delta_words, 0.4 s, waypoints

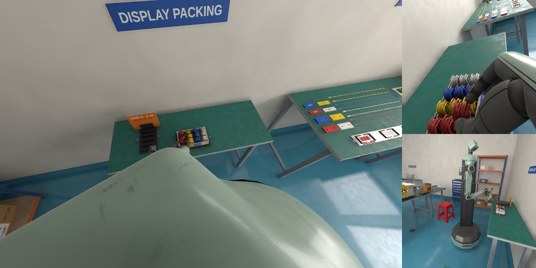R -114 695 363, -11 58 81, 99 1 13, 15, tips 20 33 148, 20 81 150, 8 54 76, -13 52 68. Base. Head 56 59. Camera 1597, 0 85 52, 100 0 0

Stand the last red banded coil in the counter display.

R left 3 down 10 away 10 tipaway 0 close 15t501508498i501493498m500500500r500500500 B500500500 E500500
